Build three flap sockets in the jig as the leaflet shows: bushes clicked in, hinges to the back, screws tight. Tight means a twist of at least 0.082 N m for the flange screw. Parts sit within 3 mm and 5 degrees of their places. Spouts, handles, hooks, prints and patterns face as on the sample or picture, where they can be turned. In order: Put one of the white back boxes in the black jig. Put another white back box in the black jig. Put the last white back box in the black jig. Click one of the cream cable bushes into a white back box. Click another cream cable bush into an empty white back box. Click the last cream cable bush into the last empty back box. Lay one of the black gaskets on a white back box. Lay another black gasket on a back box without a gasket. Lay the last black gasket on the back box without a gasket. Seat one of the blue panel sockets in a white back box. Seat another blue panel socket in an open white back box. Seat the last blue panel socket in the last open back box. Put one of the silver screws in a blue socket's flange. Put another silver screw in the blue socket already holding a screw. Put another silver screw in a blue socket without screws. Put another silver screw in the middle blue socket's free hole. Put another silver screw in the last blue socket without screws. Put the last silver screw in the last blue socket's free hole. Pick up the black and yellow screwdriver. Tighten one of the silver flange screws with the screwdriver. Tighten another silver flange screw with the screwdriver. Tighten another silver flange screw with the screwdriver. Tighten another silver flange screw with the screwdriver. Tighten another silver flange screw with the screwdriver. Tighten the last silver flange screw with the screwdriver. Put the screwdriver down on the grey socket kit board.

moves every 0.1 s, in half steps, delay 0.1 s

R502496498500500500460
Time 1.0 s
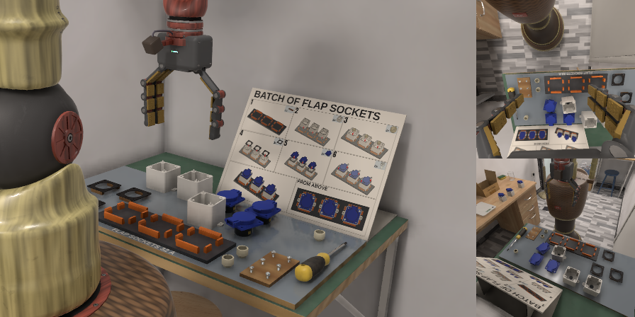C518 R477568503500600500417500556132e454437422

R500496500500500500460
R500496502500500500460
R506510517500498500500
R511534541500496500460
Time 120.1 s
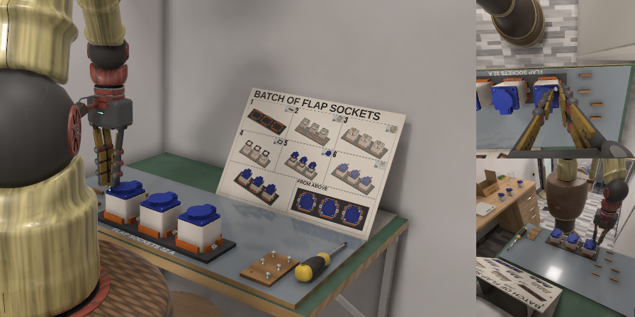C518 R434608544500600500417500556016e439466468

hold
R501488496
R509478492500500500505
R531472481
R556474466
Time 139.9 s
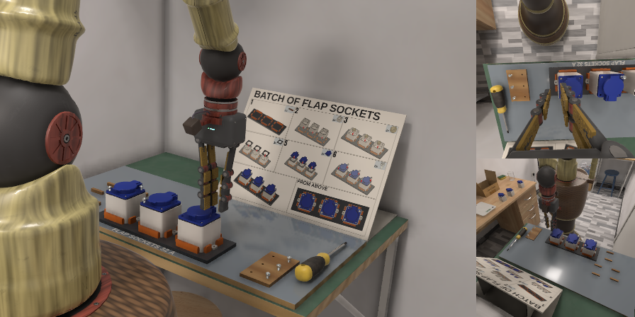C518 R496604508499600500417499556022e468455447

R597508445
R588510451
R577512459
R564522464
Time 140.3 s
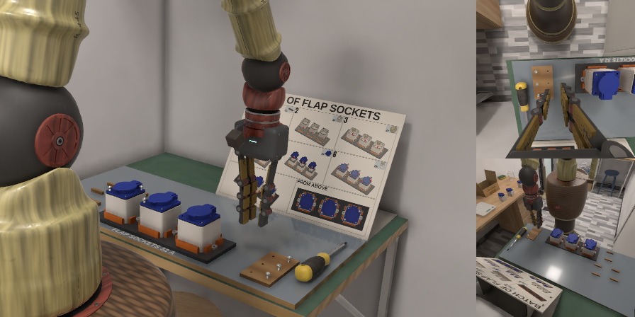C518 R515606498499600500417499556022e478456443

R553532469
R540542475
R527546484
R514542491
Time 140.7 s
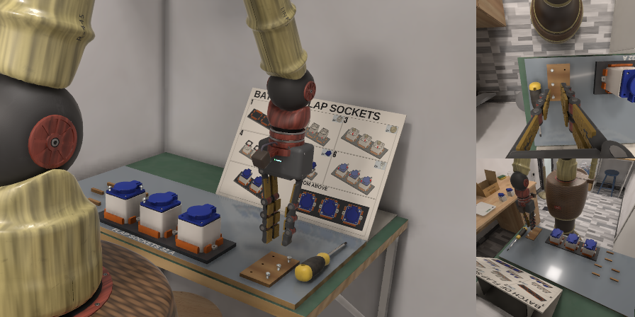C518 R525614493499600500417500555022e486460443

R505532495
R502516498
hold
hold
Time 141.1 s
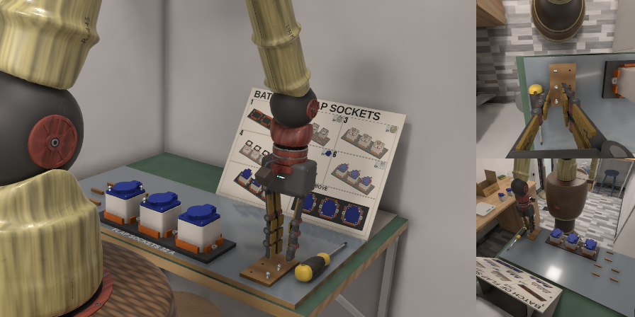C518 R526620492500600500417500555022e489464446

hold
hold
R500506498
R497516496
R497520496
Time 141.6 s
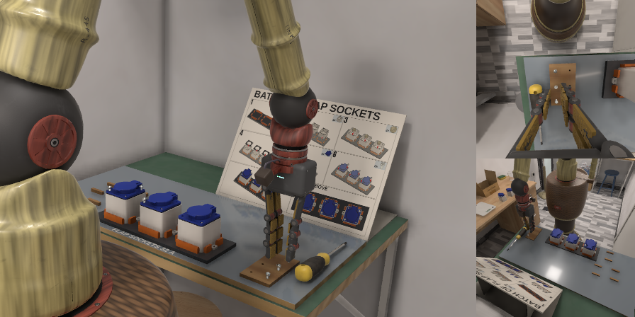C518 R526620492500600500417500555022e489465446

R500514498502500500485
R502508498
R499504496
R500500498
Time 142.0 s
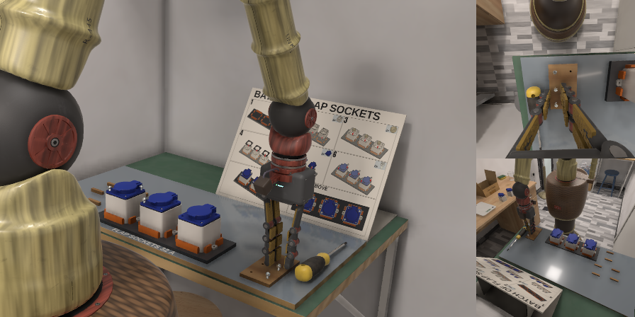C518 R526624492500600500417500555022e491467447

hold
hold
hold
hold
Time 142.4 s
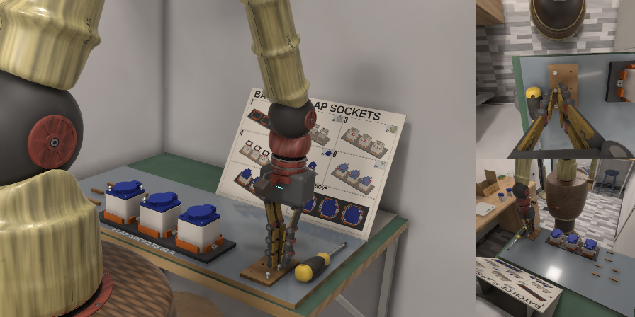C518 R526625492500600500417500555008e491467448

R500496498500500500497
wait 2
R500480498
R500462498
R496446501
R487444507
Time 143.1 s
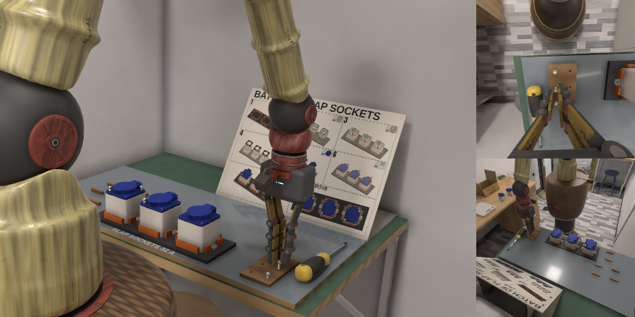C518 R526621492500600500417500555008e489465446

R475448517
R461454529
R445460540
R435462548
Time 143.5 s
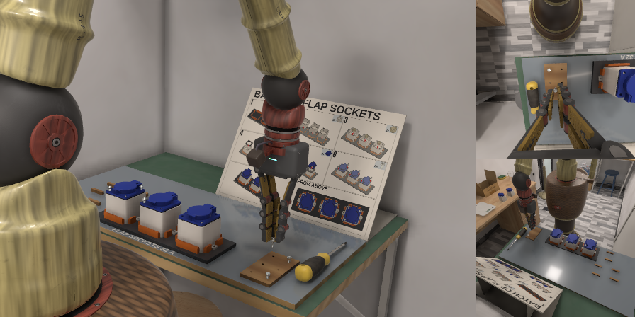C518 R522611495500600500417500555008e484459444

R424468555
R419470560
R417472562
R417472560
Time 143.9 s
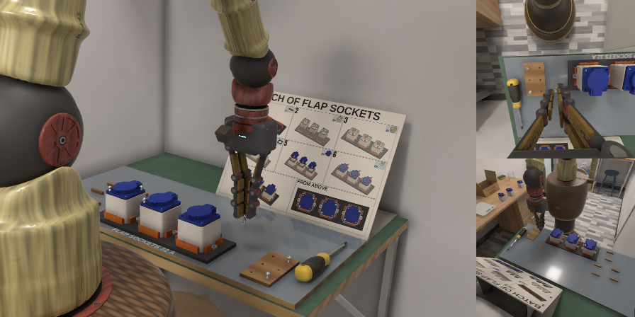C518 R507605507501600500417501555008e474456446

R417472560
R417472560
R422476559
R429482554
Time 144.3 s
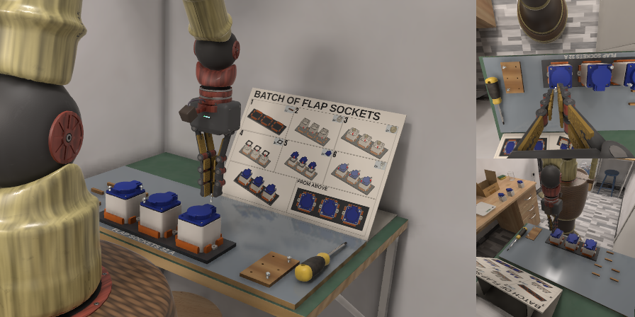C518 R489600520501600500417501555008e465455450

R440492545
R450504535
R463518526
R475530516
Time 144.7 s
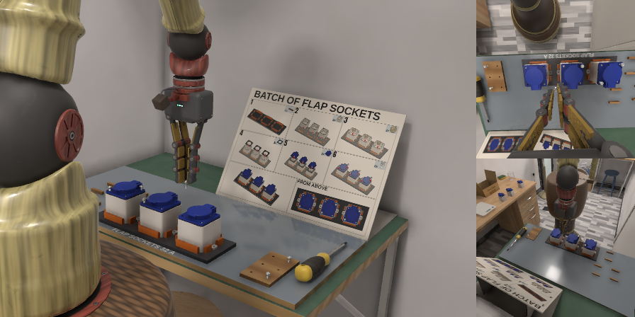C518 R477599530501600500417501555008e459457455

R488530509
R494526499
R500512498
R499504496
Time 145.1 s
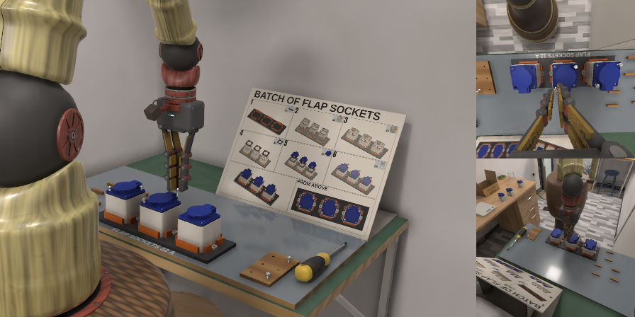C518 R473605533500600500417501555008e458461460

hold
hold
hold
R501500496
R501502496
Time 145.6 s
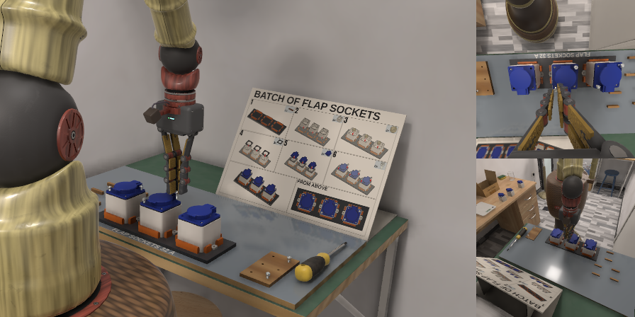C518 R473606532500600500417500555008e458462460

R501504494
R501504496
R501504496
hold
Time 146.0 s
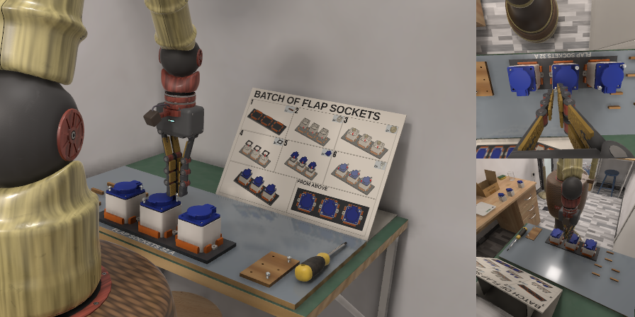C518 R473607532500600500417500555008e459462461

hold
R500498498500500500509
hold
hold
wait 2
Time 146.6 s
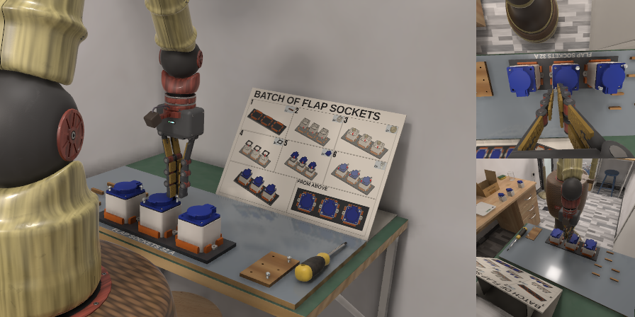C518 R473608532500600500417500555009e459463461

hold
hold
hold
R500496498
R502492498500500500483
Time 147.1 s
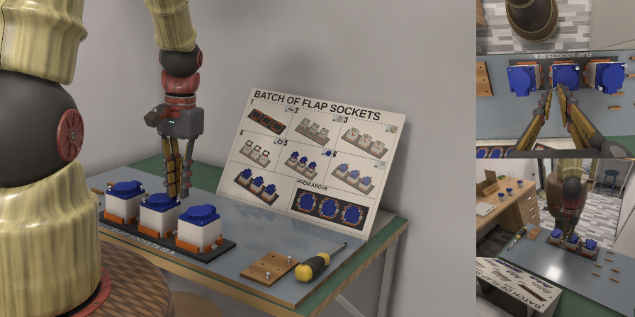C518 R473608532500600500417500555016e459463461

R505494497
R507496496
R507500496
R504500497
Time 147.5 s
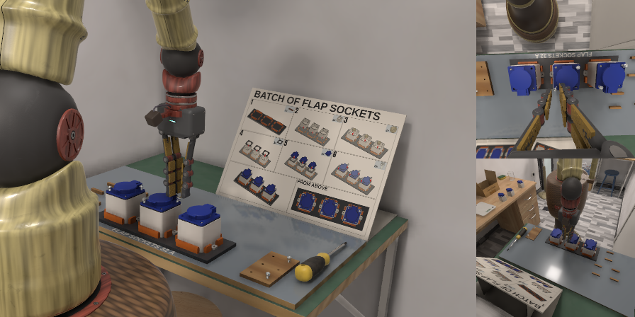C518 R473607532500600500417500555017e459462461

R500500498
R497502496
R498498498
R497496496
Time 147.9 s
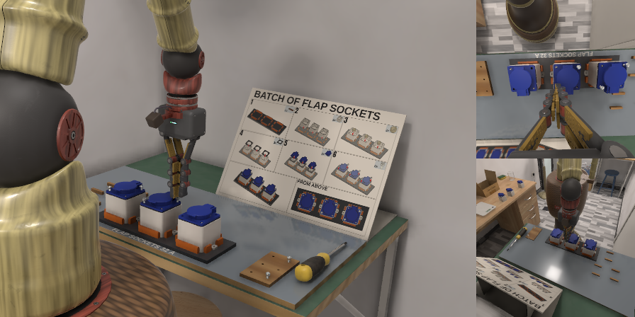C518 R474608532500600500417500555000e459463461

hold
R498496498
R496496499
R496496499502500500517
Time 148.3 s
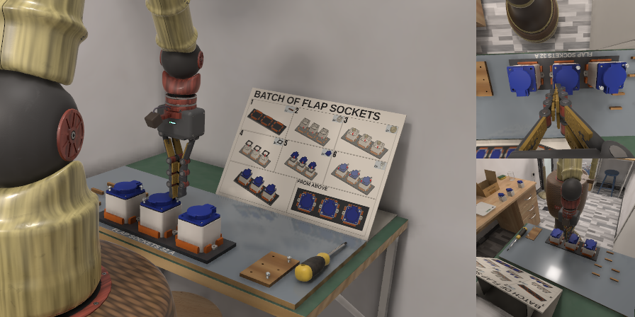C518 R473608532500600500417500555000e459463461

R500494498
R501490496
R504490497
hold
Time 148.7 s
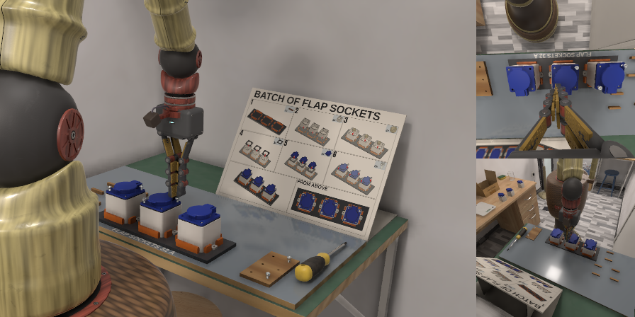C518 R473607532500600500417500555000e459462461

hold
hold
R499496496
R499496496
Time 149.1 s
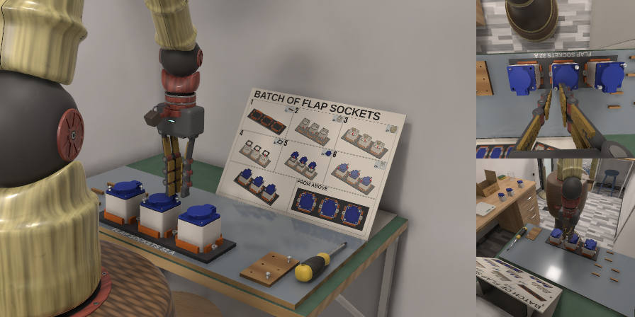C518 R473607532500600500417500555017e459462461

hold
hold
R501482496
R505470493500500500505
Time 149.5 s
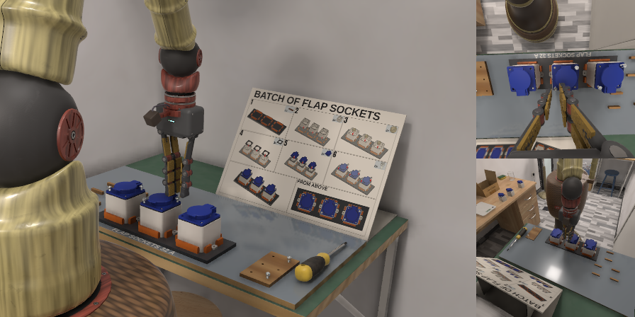C518 R473607532500600500417500555017e459462460

R515462485
R526466470
R540476457
R552490446
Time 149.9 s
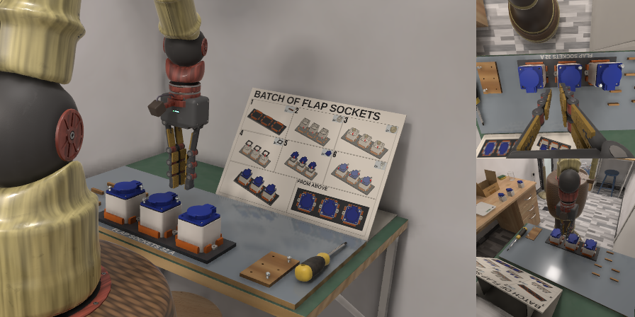C518 R476601529500600500417500555020e459458456

R562504434
R569510428
R572516424
R573518421
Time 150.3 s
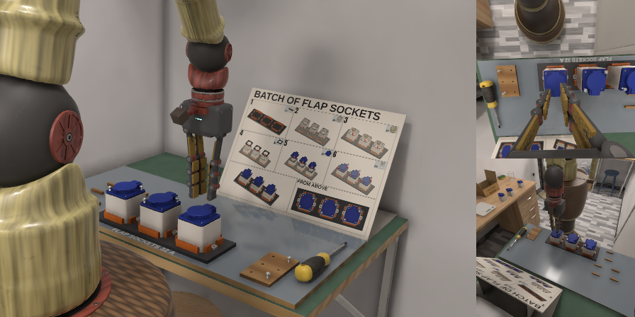C518 R489602516500600501417500555022e465455450

R575518421
R575516421
R573518421
R572520424
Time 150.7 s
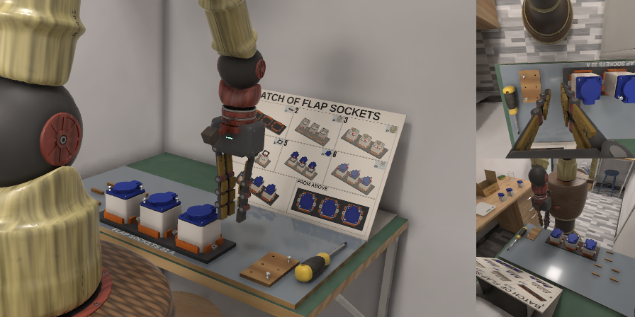C518 R504606500500600501417499555022e473455444

R565524431
R557528441
R543536452
R533540464
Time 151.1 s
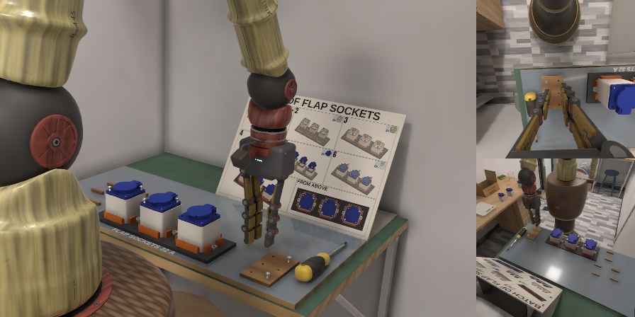C518 R517612487500600501417499555022e481456439

R520538477
R508528490
R501514496
hold
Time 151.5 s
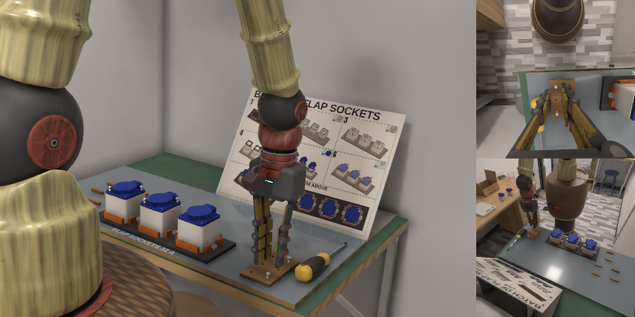C518 R521620484500600500417500555022e486461441

hold
hold
hold
R500508500
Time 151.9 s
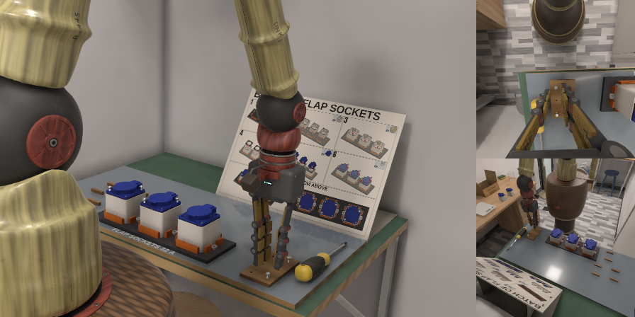C518 R520620483500600500417500555022e486461441

R500516500
R500520498
R500516498500500500485
R499510496
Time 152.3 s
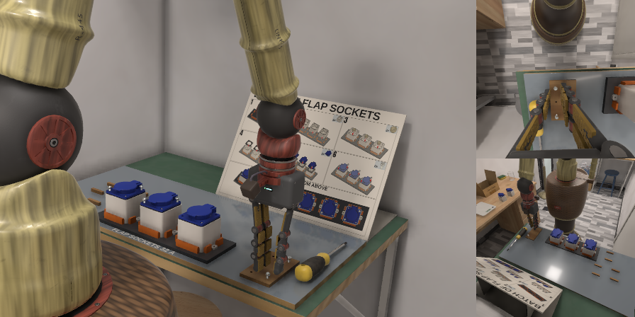C518 R521623484500600500417500555022e487463443

R499504496
hold
hold
hold
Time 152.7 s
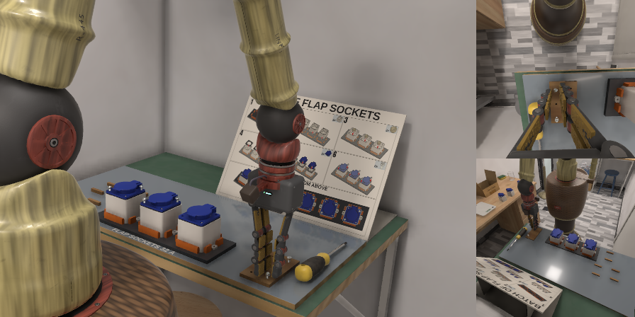C518 R520625484500600500417500555013e488464444

hold
hold
hold
R500482498500500500497
R500468498
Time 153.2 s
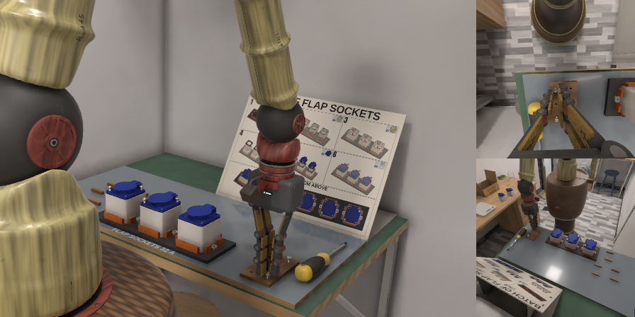C518 R520625484500600500417500555008e488464444

R493462504
R482468510
R461464529
R438456544
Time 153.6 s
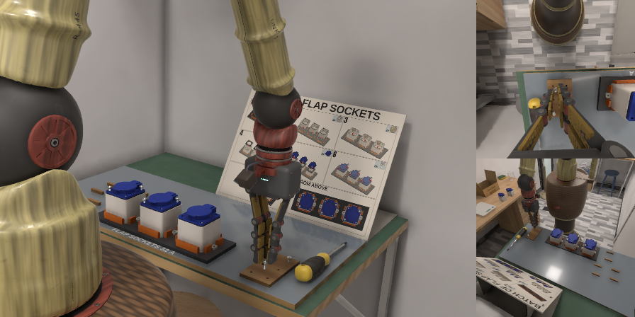C518 R518618485500600500417500555008e485460441

R422452555
R416450556
R414450557
R416450558
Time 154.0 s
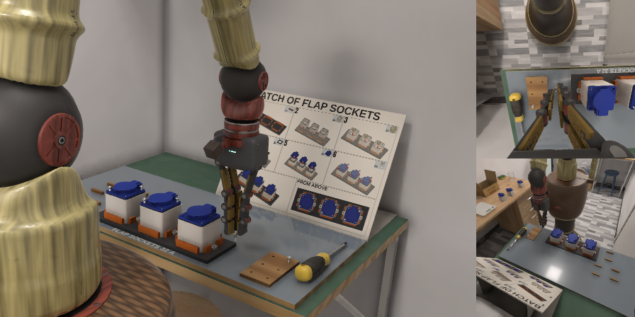C518 R503609496501600500417501555008e474455442

R418452556
R423458553
R432470547
R443486539
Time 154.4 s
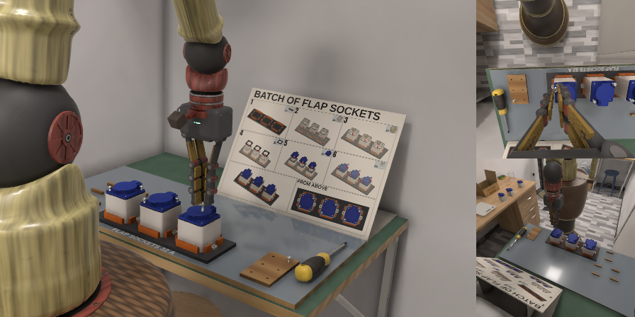C518 R486600508501600500417501555008e464452443

R457506529
R471522518
R486530509
R495526503
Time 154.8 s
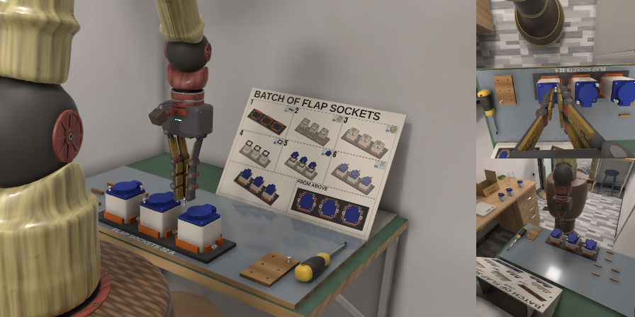C518 R478603514501600499417501555008e460453448

R497516496
hold
hold
hold
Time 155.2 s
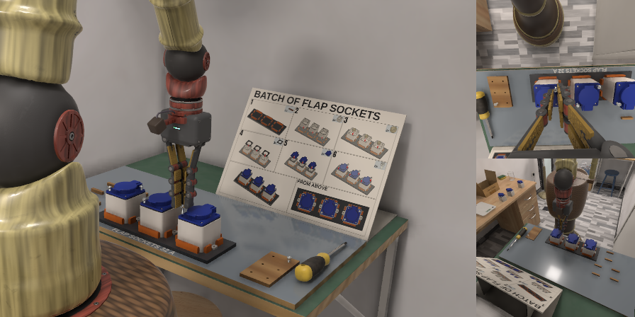C518 R477606514500600500417501555008e460456450

R502496498
hold
hold
hold
hold
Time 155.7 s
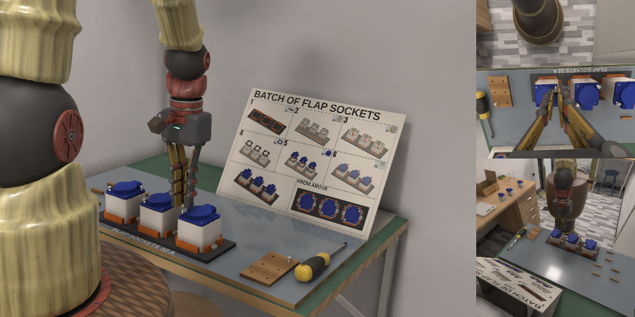C518 R478606514500600500417500555008e460455450

R502500498
R502504498
R501506496
R501504496
R501502496
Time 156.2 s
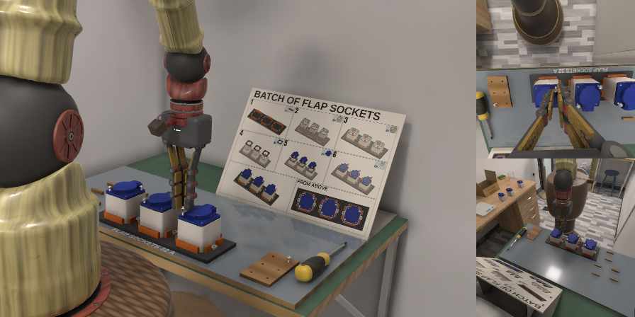C518 R478607514500600500417500555008e461456451

R500500498
hold
hold
hold
hold
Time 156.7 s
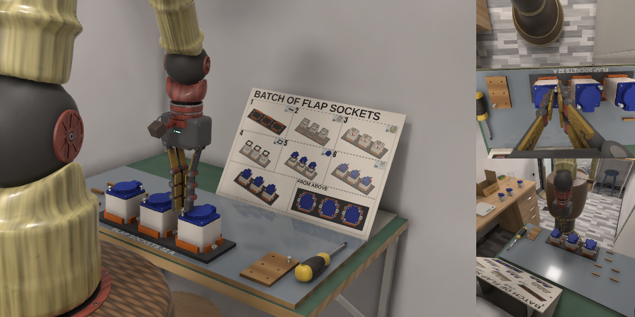C518 R478608514500600500417500555008e461456451

hold
R499498496
hold
hold
hold
R501496496500500500509
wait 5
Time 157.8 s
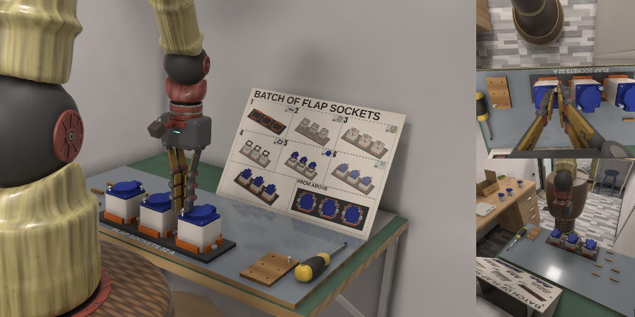C518 R478608514500600500417500555010e461456451

hold
hold
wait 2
R504484497
R509472496500500500505
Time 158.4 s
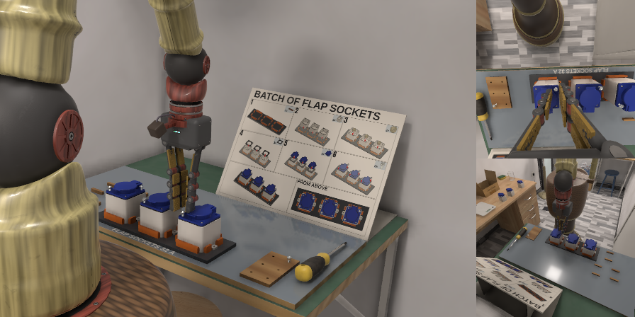C518 R478608514500600500417501555017e461456451

R527468492
R548476484
R575492476
R597504474
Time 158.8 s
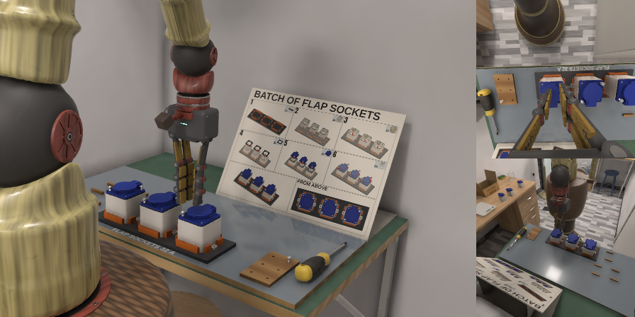C518 R483603513500600500417500555020e462454448

R608514471
R610516471
R610518469
R610518469
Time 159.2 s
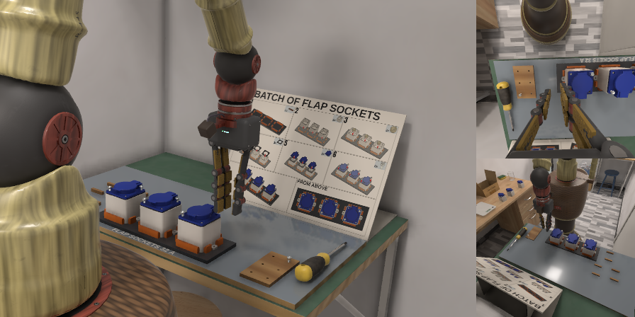C518 R503605508499600500417500555022e473456447

R602522471
R591528475
R571536479
R554540485
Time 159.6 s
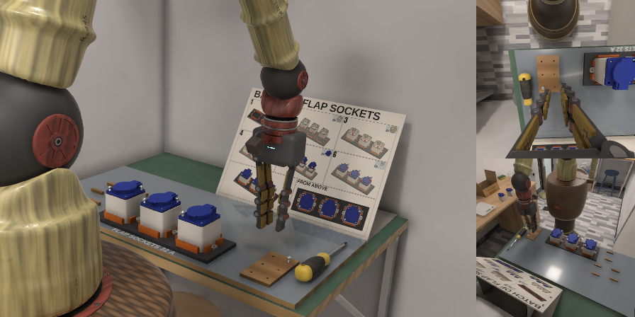C518 R524611502499600500417500555022e485461447

R531540490
R513532495
R504516497
R500504498
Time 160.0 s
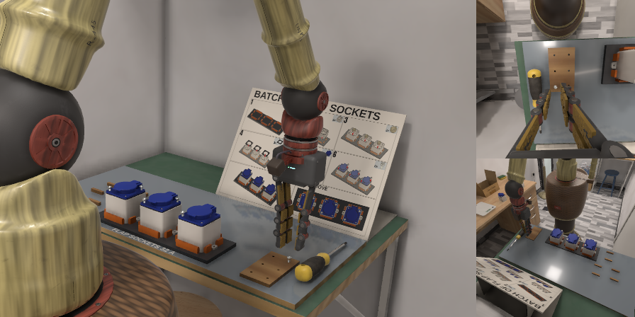C518 R532619500500600500417500555022e491467449

R500498498502500500500
hold
hold
R500496498
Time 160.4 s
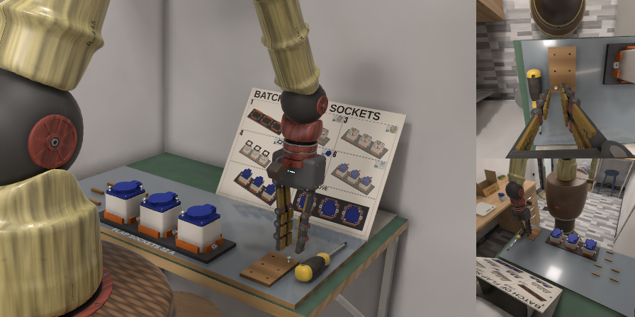C518 R532620500500600500417500555022e492468449

hold
hold
R498496498
hold
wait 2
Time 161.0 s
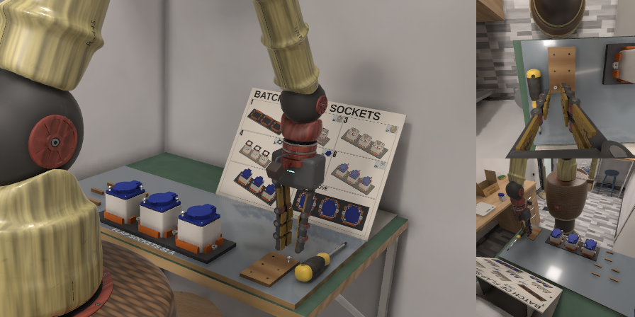C518 R531620500500600500417500555022e491468449

R502508498
R502516498
R502520498
R500514498500500500485
R499510496
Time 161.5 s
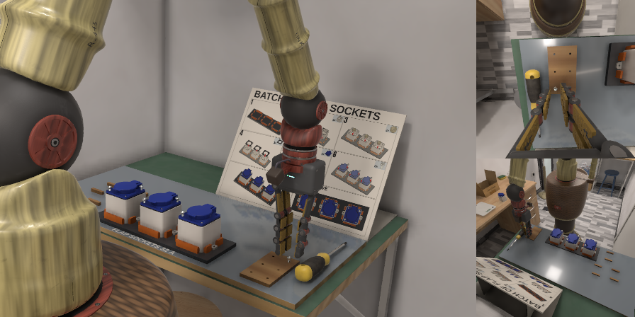C518 R532623500500600500417500555022e493470451

R500504498
hold
hold
hold
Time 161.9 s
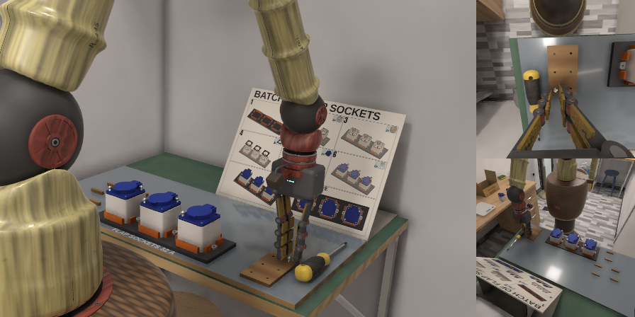C518 R532625500500600500417500555011e493471451

hold
hold
R500498498500500500497
hold
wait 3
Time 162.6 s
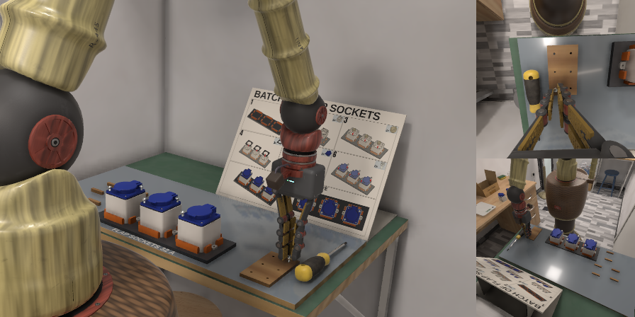C518 R532625500500600500417500555008e493471451

hold
hold
hold
R499484496
R498468498
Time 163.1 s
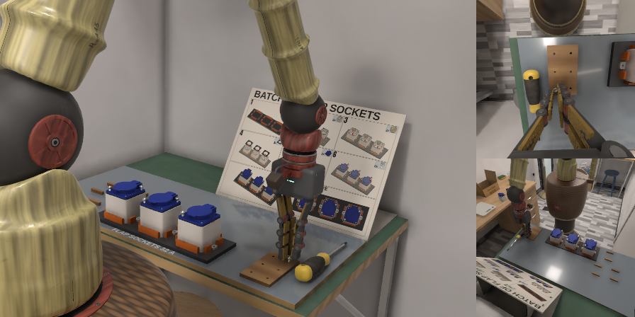C518 R532625500500600500417500555008e493471451

R492462502
R479466506
R453466520
R429458533
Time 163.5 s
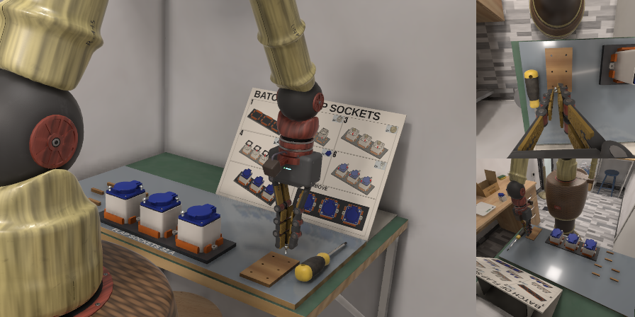C518 R529618501500600500417500555008e490467450

R412452539
R404452540
R405452542
R407456542
